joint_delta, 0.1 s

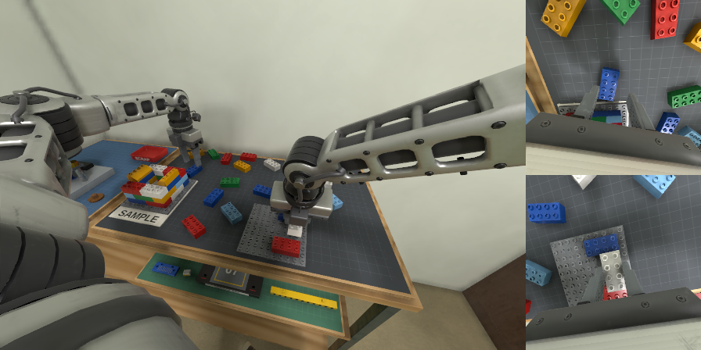R joints 123 -14 -120 92 -73 51 78, 386 131 70, 27 10 -96, 34 -94 0, 30. L joints 113 74 -121 68 -80 85 -4, 429 562 70, 0 -1 -100, 8 -100 1, 48. Torso joints 318. Base. Camera 113 48 406, 67 44 -59, 55 -84 0

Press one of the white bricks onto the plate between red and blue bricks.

R500501500501500499499470 L492490501471502502499500 B500500500
